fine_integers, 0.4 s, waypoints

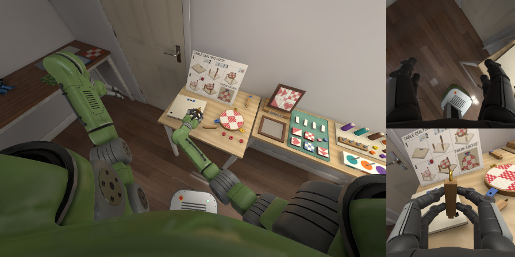R 613 38 978, 90 -28 -34, -38 -88 -28, 16, tips 18 -15 145, 18 17 146, -18 16 146, -18 -16 145. L 506 490 1170, 32 21 -92, 56 -83 0, 126, tips 18 74 147, 18 -74 147, -18 -74 147, -18 74 147. Base. Camera 101 10 1649, 51 5 -86, 10 -99 0
61303,3790,97845,24581,-7537,18048,1555,1843,-1476,14535,1842,1679,14577,-1842,1596,14574,-1842,-1560,14543,50617,49041,117004,-28438,-8663,-5716,12610,1842,7400,14657,1842,-7407,14654,-1842,-7407,14654,-1842,7408,14653,0,0,0

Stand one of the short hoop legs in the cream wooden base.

62401,4202,96720,23018,-2115,19873,95,1843,564,13540,1842,-1471,12927,-1842,-1598,12829,-1842,1440,12992,50609,49010,117020,-28438,-8662,-5719,12610,1842,7401,14657,1842,-7409,14653,-1842,-7409,14653,-1842,7410,14653,0,1,0
